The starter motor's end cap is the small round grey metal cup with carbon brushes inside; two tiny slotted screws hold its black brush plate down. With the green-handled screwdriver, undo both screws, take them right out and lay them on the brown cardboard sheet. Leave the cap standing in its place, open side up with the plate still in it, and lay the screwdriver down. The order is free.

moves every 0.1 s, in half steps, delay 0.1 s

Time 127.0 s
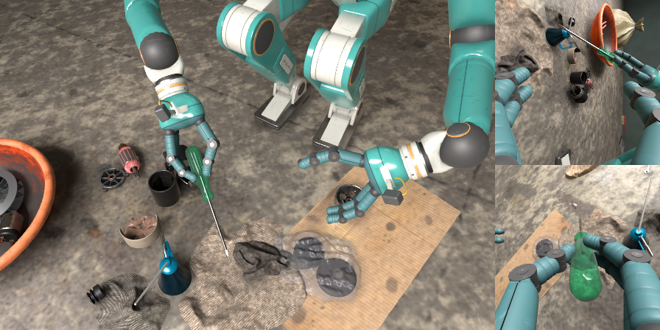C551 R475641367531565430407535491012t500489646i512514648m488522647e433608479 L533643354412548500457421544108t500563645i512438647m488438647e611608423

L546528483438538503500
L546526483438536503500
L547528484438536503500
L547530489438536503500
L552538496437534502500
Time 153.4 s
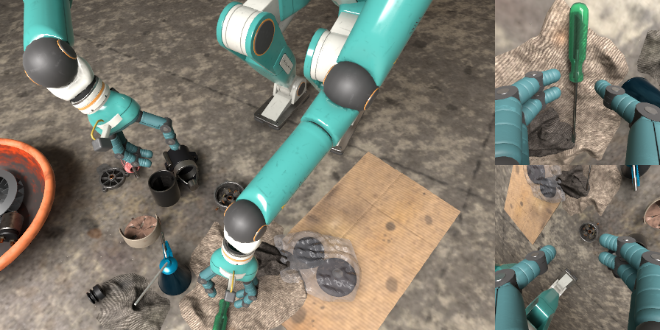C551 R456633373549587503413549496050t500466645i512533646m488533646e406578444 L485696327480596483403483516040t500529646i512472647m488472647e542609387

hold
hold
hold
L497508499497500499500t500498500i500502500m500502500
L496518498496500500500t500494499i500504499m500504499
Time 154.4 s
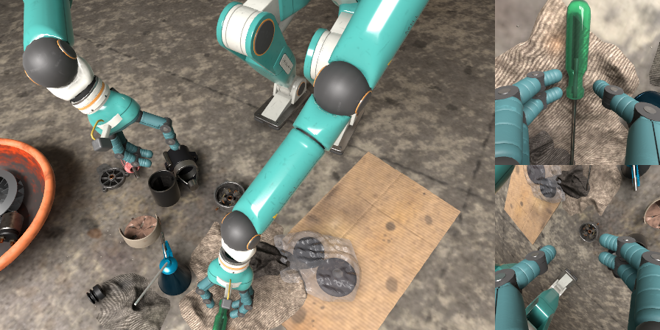C551 R456633373549587503413549496050t500466645i512533646m488533646e406578444 L482706325480595476403483516036t500527645i512474646m488475646e536604379

L497516495
hold
Lm500499503
Lm500498504
hold
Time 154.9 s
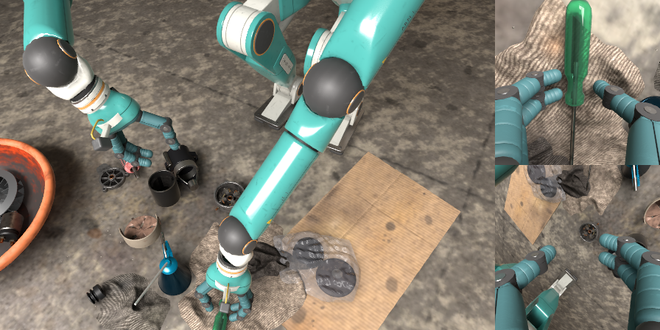C551 R456633373549587503413549496050t500466645i512533646m488533646e406578444 L482707324481595476402484515036t500527645i512474646m488475644e532598373

Lt500497500i500503500m500499503
Lt500489501i500511501m500508503
Lt500489500
Lt500490500i500511500m500508502
Lt500499500i500502500m500509502
Lt500494498i500507498m500502501
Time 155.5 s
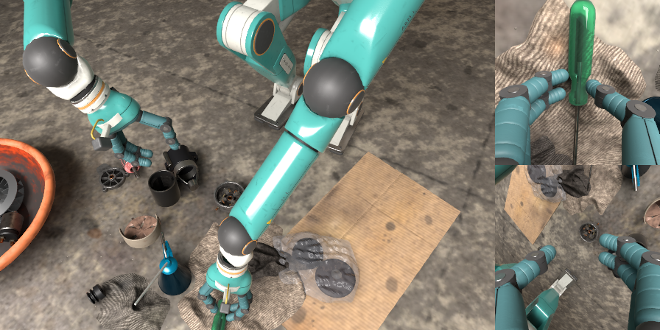C551 R456633373549587503413549496050t500466645i512533646m488533646e406578444 L482707324482595476402485515020t500517646i512482648m488479645e532598373

Lt500482492i500516494m500511497
Lt500472485i500524489m500519493
Lt500471483i500524488m500522492
Li500523489
hold
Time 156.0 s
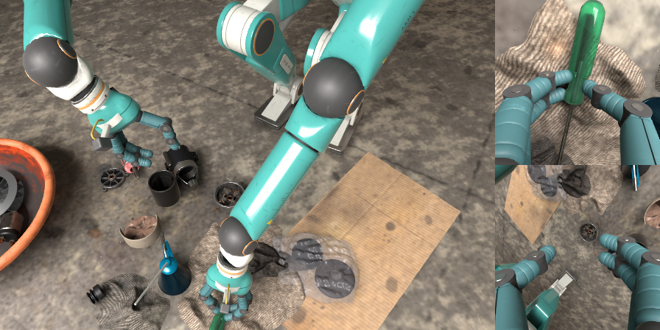C551 R456633373549587503413549496050t500466645i512533646m488533646e406578444 L482707324481595476402484516012t500512644i512487646m488480645e532598373

hold
hold
L497498507
L498486508
L503470505t500475486i500521490m500520493
L502460503t500481490i500517493m500515495
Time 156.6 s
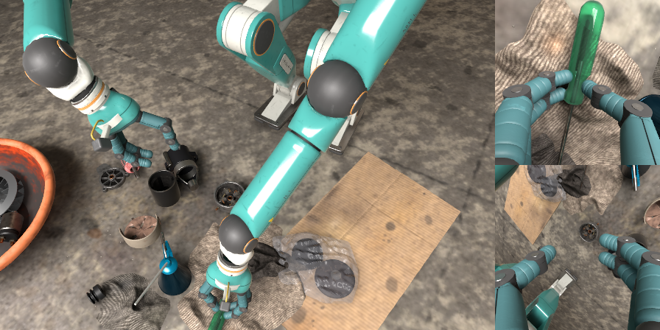C551 R456633373549587503413549496050t500466645i512533646m488533646e406578444 L482704325480595476403483516012t500512644i512487646m488480645e537605381

L502464503t500481491
L501472502t500478489i500519492m500517494
L503486501t500476486i500521490m500520493
L500496500t500473484i500523489m500522492
hold
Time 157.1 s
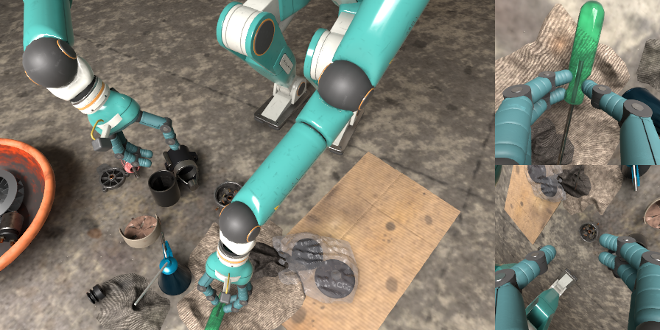C551 R456633373549587503413549496050t500466645i512533646m488533646e406578444 L482698325480595476403483516012t500513644i512487646m488480645e541608387

Lt500474485m500521492
L500498500
R503502501 L503490501
R507502500 L507478503
R510502501 L512458504
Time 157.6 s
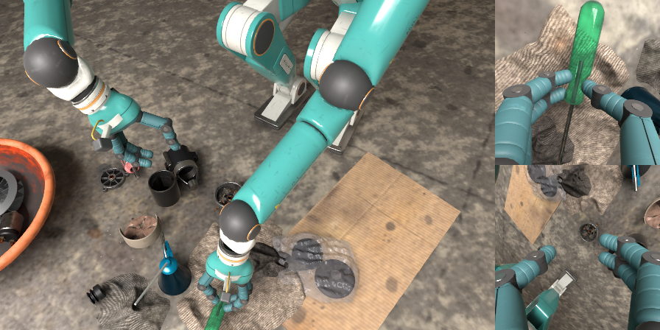C551 R457633373549587503413549496050t500466645i512533646m488533646e407578443 L483696325480595476403483516012t500513644i512487646m488480645e542609389

R510502501 L518440505i500522490
R510502501 L521422508498504504500
R513502501 L523412514493510507500e543522546
R518504503 L519418526485518514500e566526548
R523506502e502502496 L512430535479528523500
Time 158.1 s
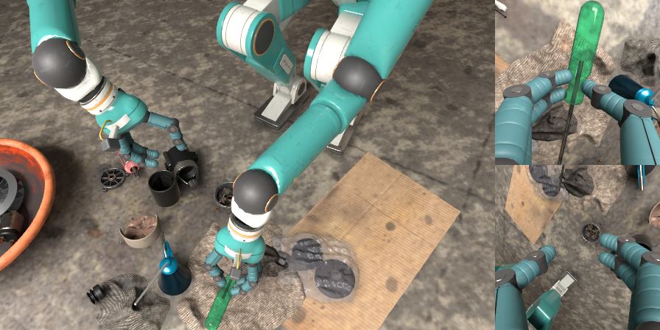C551 R460634374549587503413549496050t500466645i512533646m488533646e408579443 L488675329472592472405479524012t500513644i512487646m488480645e553615401

R525506503 L507446541475534528500
R527504502 L503458543473536529500
R527506502 L501468542474536530500
R524506501 L500472540473536532500
R525506503 L499472539473536532500
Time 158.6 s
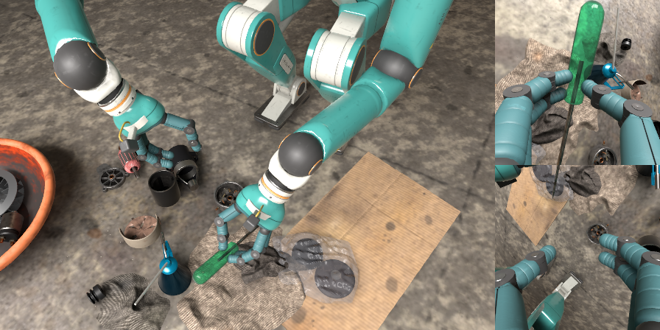C551 R467636374549587503413549496050t500466645i512533646m488533646e409581442 L488663340440572466427466559012t500513644i512487646m488480645e576618413

R525506503 L500472540474536530500
R525506503 L500472540473536529500e601484458
R524506501 L499472539472536530500e606474424
R520504502 L499474539473536532500e599460390
R515502502 L497474540475536532500
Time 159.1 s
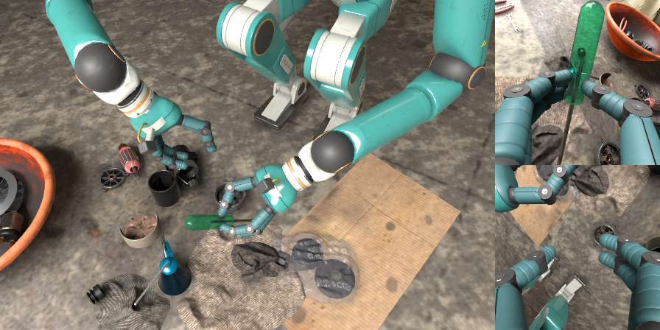C551 R474637375549587503413549496050t500466645i512533646m488533646e411583440 L486654351413544476461470587012t500513644i512487646m488480645e602613399

R510502501 L498476534477532527500
R509502499 L504482526479528523500
R507502500 L505484518483524518500t500477488i500519492m500518494e493432369
R508502502 L505490511487518513500t500476487i500520491m500519493
L499490513494512509500t500477488i500519491
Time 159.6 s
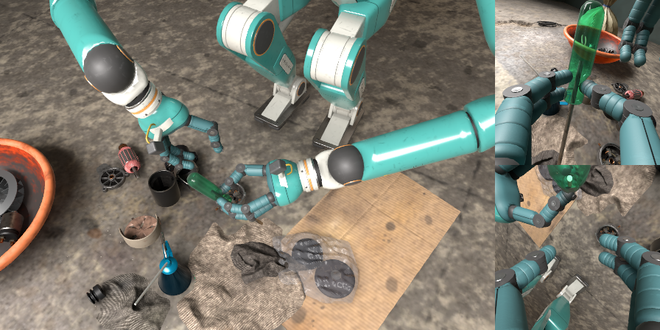C551 R476638375549587503413549496050t500466645i512533646m488533646e412584440 L486649359403523492488482598012t500513644i512486646m488480646e607597366

R504500500 L499496503498506504500t500482492i500515494m500514496
R502500499
Lm500514495
Lt500482491
hold
R501500497 Lt500483492i500514494m500513496
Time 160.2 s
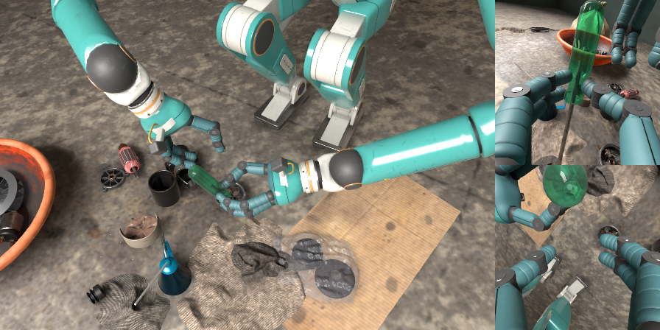C551 R477638375549587503413549496050t500466645i512533646m488533646e413584440 L486648359402521495491483598013t500513644i512486646m488480646e606595363

R500502488
R501502476
R504504462
R505506452 Lt500484492
R505508447
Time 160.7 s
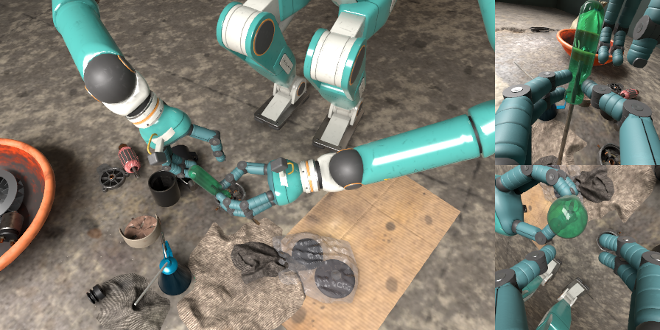C551 R478639366549587503413549496050t500466645i512533646m488533646e417584433 L486648359402521495491483598013t500513644i512486646m488480646e606595363

R504508450
R504506462
R502502473
R500502486
hold
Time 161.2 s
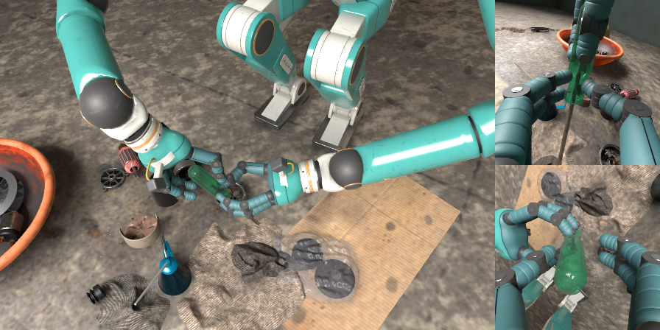C551 R478640358549587503413549496050t500466645i512533646m488533646e422583426 L486648359402521495491483598013t500513644i512486646m488480646e606595363

R500500500
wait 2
R501500502497496499500
R503498501496490500500
R506496501493484500500
R508494502490482499500
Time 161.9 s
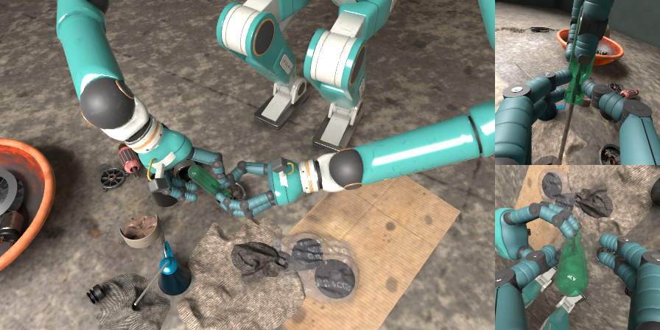C551 R479640358548587503413548490050t500466645i512533646m488533646e422583426 L486648359402521495491483598013t500513644i512486646m488480646e606595363

R508496502490484499500
R503498501493490500500
R503500501
R500500500500498500500
hold
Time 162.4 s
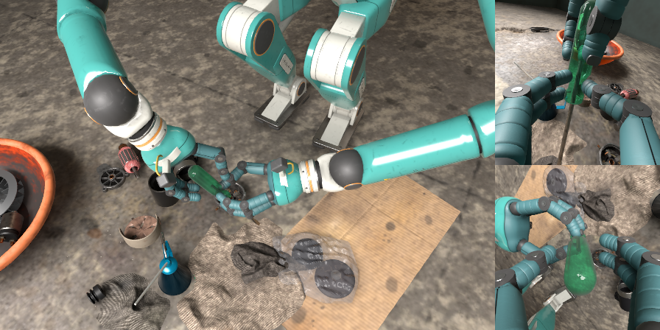C551 R480639359549587502415548478050t500466645i512533646m488533646e422583426 L486648359402521495491483598013t500513644i512486646m488480646e606595363

hold
Rt500505500i500495500m500495500
hold
Rt500505500i500495500
Rt500505500i500495500m500495500
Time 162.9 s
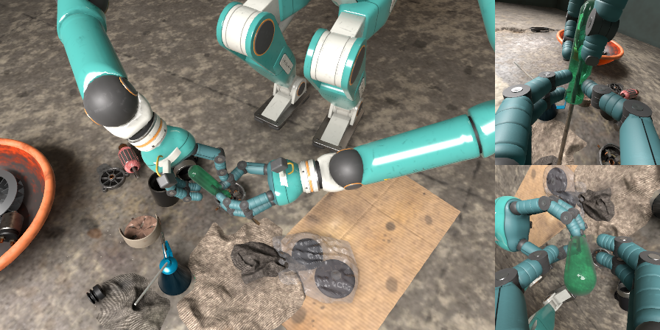C551 R480639358549587503415548478040t500471645i512528647m488528646e422583426 L486648359402521495491483598013t500513644i512486646m488480646e606595363

Rt500505500i500495500m500495500
Rt500505500i500495500 Li500513495
Rt500505500i500495500m500496500
Rt500505500i500495500m500496500
Rt500505500i500495500m500496500
Rt500505500i500495500m500496500
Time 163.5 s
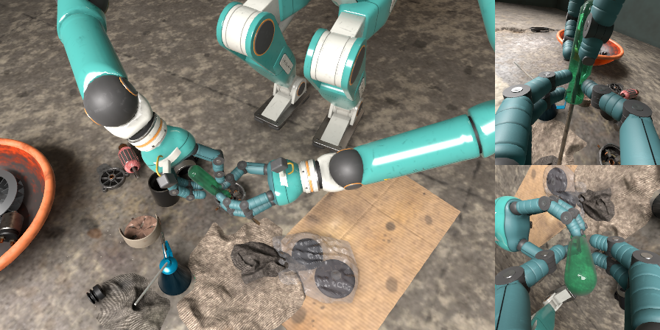C551 R480639358549587503415548478025t500479645i512520646m488522646e422583426 L486648359402521495491483598013t500513644i512486646m488480646e606595363

Rt500505500i500495500m500496500
Rt500505500i500495500m500496500
Rt500499500i500495500m500501500
Rt500502499i500499499m500499499
Rt500514494i500491496m500489496
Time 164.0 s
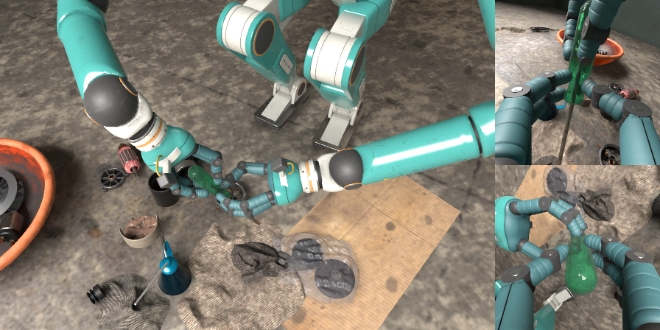C551 R480639358549587503415548478019t500482646i512515647m488520647e422583426 L486648359402521495491483598013t500513644i512486646m488480646e606595363

Rt500525488i500484493m500481493
Rt500523489m500482494
Rt500521490
Rm500482493
hold
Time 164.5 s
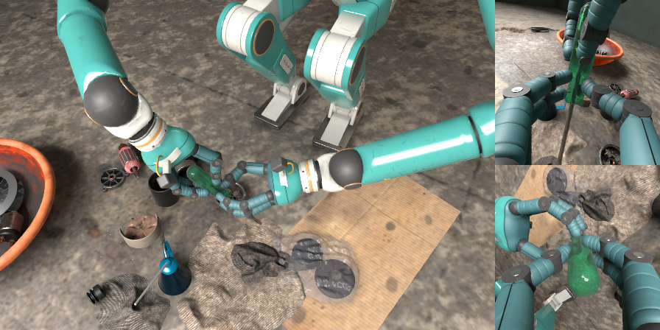C551 R480639358549587503415548478014t500485645i512513646m488519646e422583426 L486648359402521495491483598015t500514645i512486647m488479646e606595363

hold
Lt500489495i500509497m500510497
Lt500497499i500503499m500503499
Lt500501500i500499500m500499500
Lt500502500i500498500m500498500
Lt500503500i500496500m500497500
Lt500505500i500494500m500496500
Lt500511500i500490500m500492500
Lm500495500
Lm500499500
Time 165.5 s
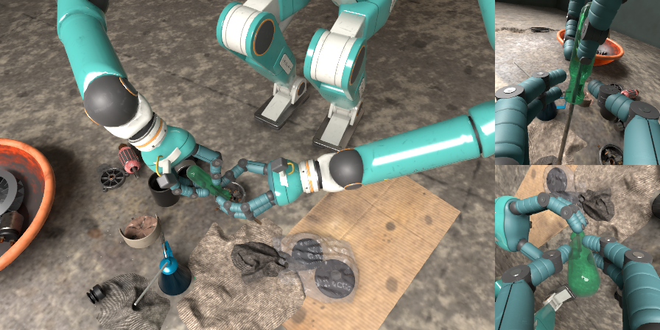C551 R480639358549587503415548478014t500485645i512513646m488519646e422583426 L486648359402521495491483598034t500525645i512476647m488472646e606595363

Lm500503500
hold
hold
L508498502t500506500i500494500m500495500
L521496503t500514500i500486500m500486500
L543492504t500522500i500478500m500478500
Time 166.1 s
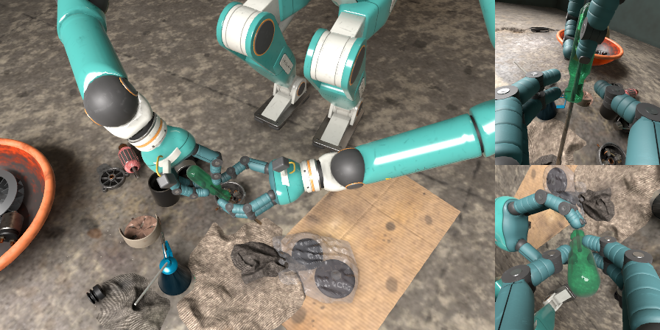C551 R480639358549587503415548478014t500485645i512513646m488519646e422583426 L488648360402521495491483598047t500533645i512469647m488469646e608594363

R500498500 L559492508t500525500i500474500m500474500
R502494499499500506500 L563506524492510495500t500523500i500476499m500476500
R502488496499498510500 L556528543485522488500t500515500i500485499
R504482495499494513500e499478479 L531550553482530483500
R506478494498494515500 L504566559481532481500
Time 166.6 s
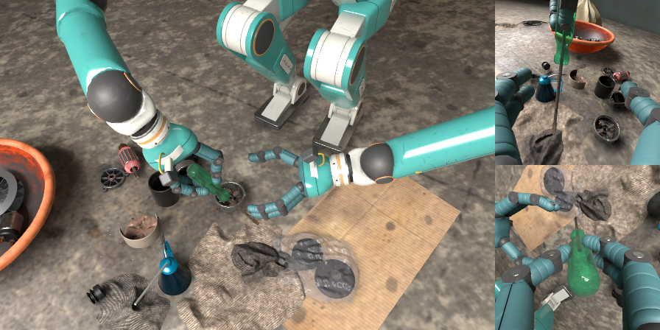C551 R480637358543590503413542476014t500485645i512513646m488519646e422581423 L502653369404529506504492600106t500562645i512439646m488439647e614587360

R505474492497494521500t500521490i500485494m500480492 L487576558482530483500i500499500
R506470491498492523500t500524488i500483493m500478491 L477578557486526485500
R508468490499490524500t500527485i500480491m500475489 L468576554493522488500
R508470490497492525500t500528484i500479490m500474488 L464576551496518490500
R506470491496492524500 L460576549497516492500
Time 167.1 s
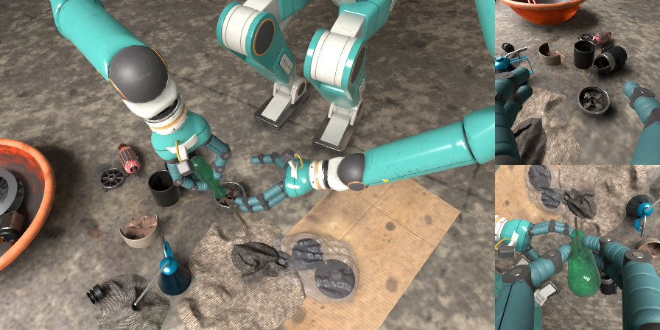C551 R482629355520598502407520468013t500486645i512513646m488519646e425574415 L495676386412542525527501596108t500563645i512438646m488438647e597596359

R507472493498492523500 L462574548497514492500
R507474493498492520500 L466566543497512492500
R505476492497494518500 L473554536497510492500
R504480495498494515500 L480538524498508494500
R504486495499496513500 L487522513
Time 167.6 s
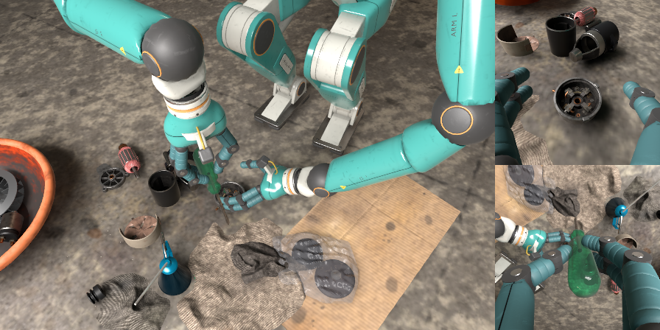C551 R483623354504600501408504462013t500486644i512513646m488519646e429568408 L487690395417546532536501593108t500563645i512438646m488438647e579604363

L494510506501502497500
hold
hold
hold
L498508501
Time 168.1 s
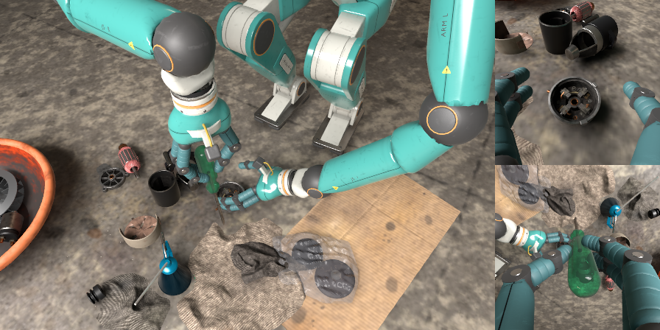C551 R483622353501600501408502461013t500486644i512513646m488519646e430567407 L487692396418547533537500593108t500563645i512438646m488438647e577604363

L496520500
L491536501
L488548503
L490548504
R500498500 L496542500
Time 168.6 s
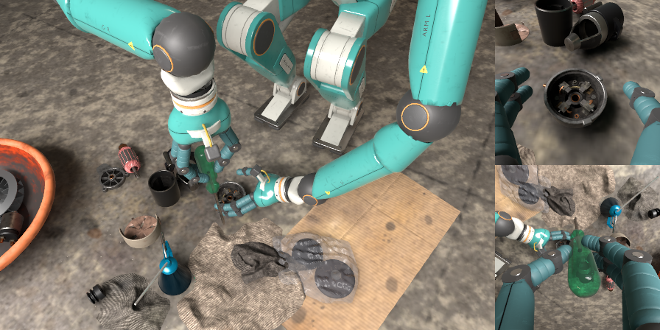C551 R483622353501600501408502461013t500486644i512513646m488519646e430567407 L485701396418547533537500593108t500563645i512438646m488438647e567608370

L499532498
L500522500
L500512500
hold
hold
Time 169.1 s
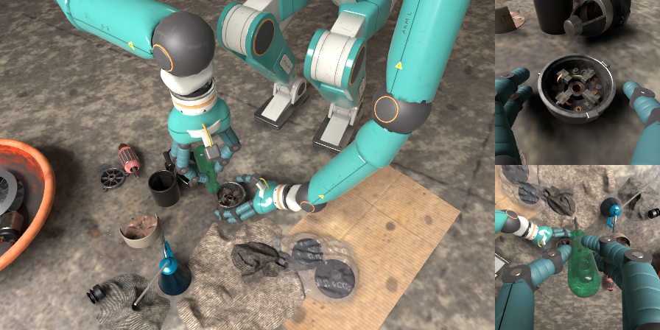C551 R483622353501600501408502461013t500486644i512513646m488519646e430567407 L484707396418547533537500593108t500563645i512438646m488438647e562611376

hold
Lt500495500i500505500m500504500
Lt500487500i500513500m500512500
Li500513500m500512500
Rt500527485i500480491 Lt500492500i500513500m500512500
Lt500496500i500513500m500512500
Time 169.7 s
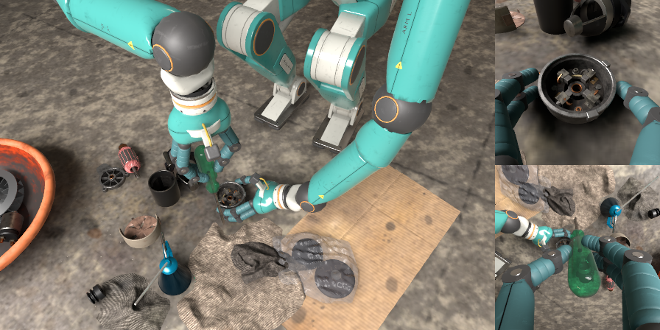C551 R483622353501600501408502461013t500486644i512513646m488519646e430567407 L484707396418547533537500593081t500551646i512453646m488452647e562611376

Lt500496500i500512500m500512500
Lt500494500i500498500m500510500
Lt500492501i500507500m500506500
Lt500478499i500517498m500515498
Lt500467495i500527496m500524496
Li500525496
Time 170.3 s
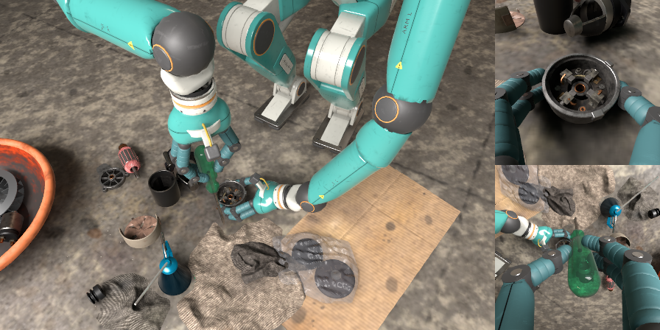C551 R483622353501600501408502461013t500486644i512513646m488519646e430567407 L484706396418547533537500593073t500548646i512458647m488458647e562610376

Lt500464492i500530494m500529494
Lt500465493
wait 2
L500492500
L499482498
L500464488500496500500
R500500500 L500450474500490500500
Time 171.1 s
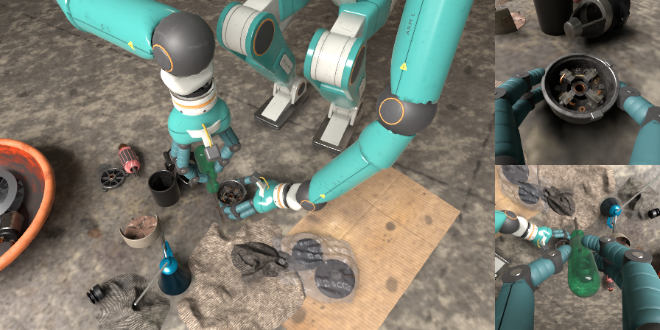C551 R483622353502600501408502461013t500486644i512513646m488519646e430567407 L484704396418547532537500593073t500548646i512458647m488458647e567609371

R504504500501502502500 L507444455501482502500
R511510498501506502500 L511446439501476502500
R517514497499510503500 L520464423500472500500
R518518495499514503500 L526484415501468502500
R525522494499516503500 L531498414499468503500
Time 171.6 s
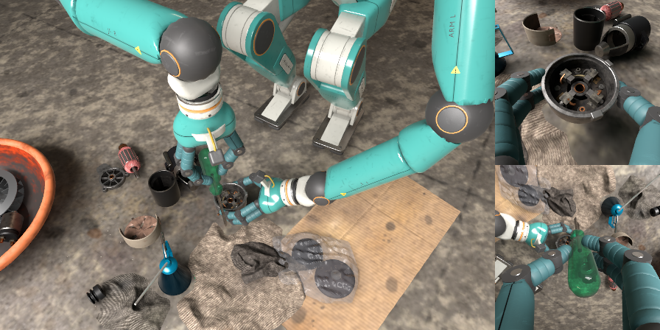C551 R485624353500600501406500467013t500486644i512513646m488519646e433569406 L488692380413548515517500599073t500548646i512458647m488458647e585605366

R529526493500520504500 L530502417498470501500
R532528494500522504500 L527502426500474500500
R532528494500520504500t500527486m500473488 L523500438500478500500
R526524493499518503500 L514500458500484500500
R522520493499514503500e523504492 L509502477500490500500
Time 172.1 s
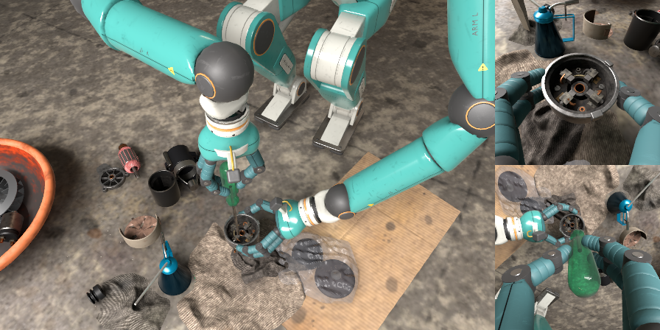C551 R493632351497600502401497484013t500486645i512513646m488519646e443573403 L495692359412547493492500600073t500548646i512458647m488458647e591605368

R517516497499510503500 L502500489
R512510497498508501500
R506504498
R503500501500502500500
hold
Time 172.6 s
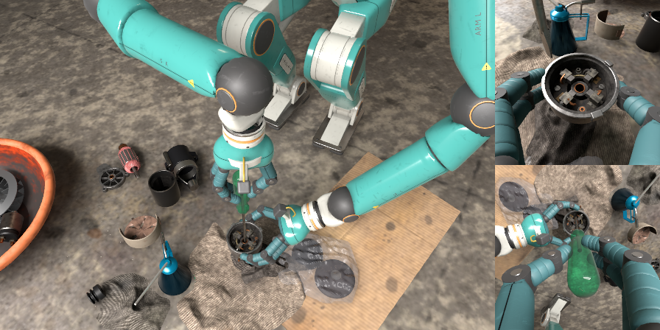C551 R497635350495600502400496493013t500486645i512512646m488519646e446573402 L496692357412547491489500599073t500548646i512458647m488458647e591605369

hold
R493506504498500497500
R485512510495500492500
R475520516489502486500 L500498500502500499500
R469526522487502482500
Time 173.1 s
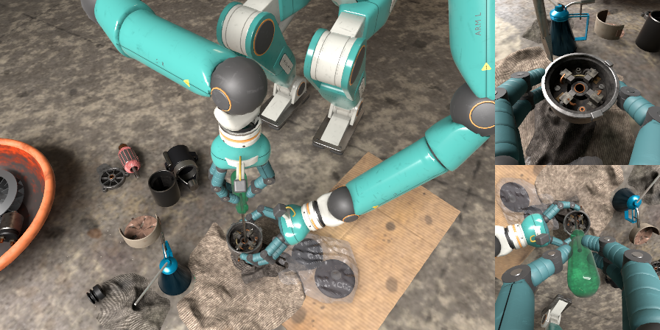C551 R494637352501600497400501493013t500486645i512512646m488519646e440576407 L496692357412548491489500599073t500548646i512458647m488458647e591605369

R470530524488502481500 L500498500501500497500
R474530519490502485500
R484526512495500492500
R495520503498500497500
R500512500
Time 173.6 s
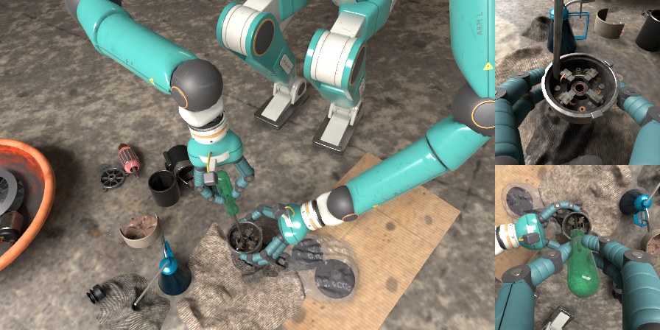C551 R489644356512599490401512494013t500486645i512512646m488519646e431583417 L496692357413549491489500599073t500548646i512458647m488458647e592605368

hold
hold
R500498500
hold
R499502498500498500500e498494497
R499506498500494500500
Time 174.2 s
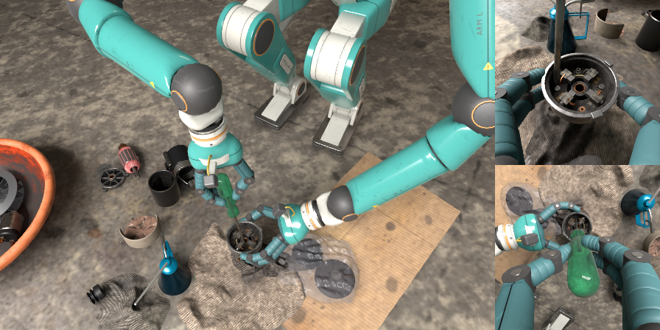C551 R489645356513599490401512494013t500486645i512512646m488519646e431582417 L496692357413549491489500599073t500548646i512458647m488458647e592605368

R499508498500494500500
R499508498500494500500
Ri500481491m500473487
hold
hold
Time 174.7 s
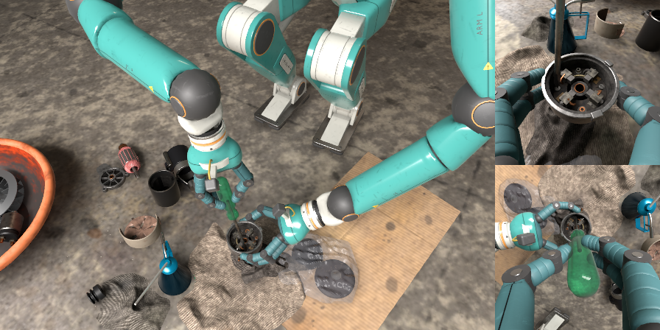C551 R488647356513599491401512489013t500486645i512512646m488518646e431582417 L496692357413549491489500599073t500548646i512458647m488458647e592605368

R501500502500498500500
R503502501500496500500
R500504500500496500500
R500506500
R498504501498494501500
R497502502
